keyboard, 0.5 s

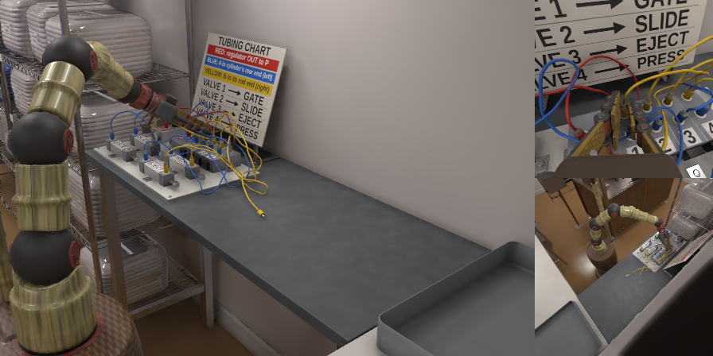R -202 545 1686, 76 56 33, 40 0 -92, 11. Camera 635, 0 39 92, 100 0 0

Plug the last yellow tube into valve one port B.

> a2 f6 x11
